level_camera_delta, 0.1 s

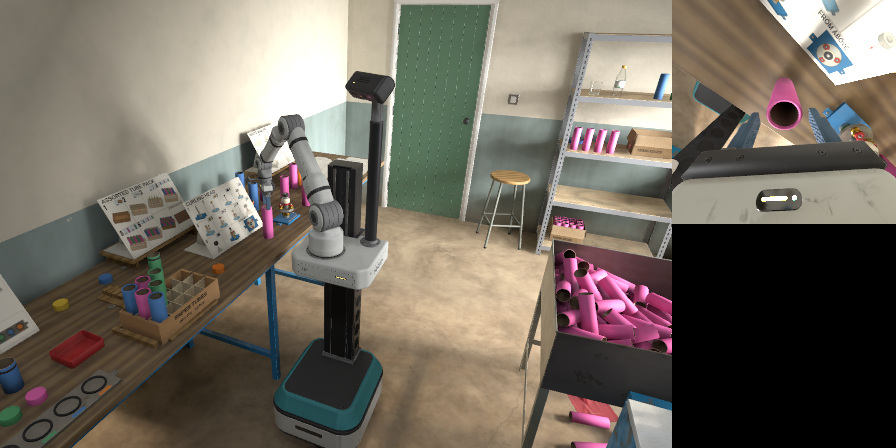R -346 870 2029, 0 100 0, -36 0 93, 70. Base. Camera 1057, 1 43 90, 100 -1 0

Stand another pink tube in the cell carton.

R500530500500500500499 B500500500
